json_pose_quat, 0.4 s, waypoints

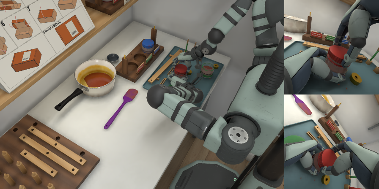R 421 -206 74, 1 -2 -100, 100 1 1, 57, tips 12 8 104, 20 78 107, 6 78 106, -9 37 46. L 427 -205 25, 25 -88 -40, -96 -27 -1, 62, tips 13 0 105, 20 -77 107, 5 -72 105, -9 -36 46. Base. Camera 116 724 971, 32 -57 -76, -85 -52 3
{"right": {"position": [0.421, -0.206, 0.074], "rotation": [0.009, 0.705, 0.709, -0.005], "gripper": 0.057, "thumb": [0.012, 0.008, 0.104], "index": [0.020, 0.078, 0.107], "middle": [0.006, 0.078, 0.106], "ring": [-0.009, 0.037, 0.046]}, "left": {"position": [0.427, -0.205, 0.025], "rotation": [0.327, 0.667, -0.506, 0.438], "gripper": 0.062, "thumb": [0.013, 0.000, 0.105], "index": [0.020, -0.077, 0.107], "middle": [0.005, -0.072, 0.105], "ring": [-0.009, -0.036, 0.046]}, "base": [0.000, 0.000, 0.000]}

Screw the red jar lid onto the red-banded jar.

{"right": {"position": [0.420, -0.205, 0.073], "rotation": [0.009, 0.705, 0.709, -0.004], "gripper": 0.042, "thumb": [0.015, 0.036, 0.099], "index": [0.020, 0.073, 0.108], "middle": [0.006, 0.057, 0.103]}, "left": {"position": [0.426, -0.205, 0.025], "rotation": [0.326, 0.666, -0.507, 0.439], "gripper": 0.047, "thumb": [0.015, -0.041, 0.099], "index": [0.019, -0.065, 0.108], "middle": [0.005, -0.052, 0.100]}}
